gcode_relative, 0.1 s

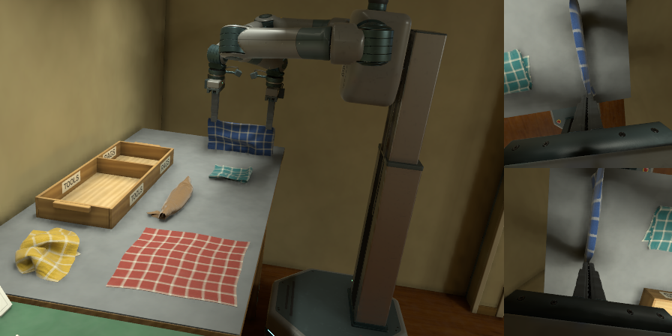R 604 -170 133, -1 -5 -100, 1 100 -5, 2. L 377 -168 132, 0 -5 -100, -1 -100 5, 2. Base. Camera 254 1677 604, 9 -94 -34, -99 -13 10

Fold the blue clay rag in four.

T1 G91 G1 X0.0 Y11.4 Z-10.9 A-2.6 B0.5 C0.4 S0.0
T2 G91 G1 X0.3 Y11.5 Z-10.9 A-2.7 B0.0 C-0.1 S0.4
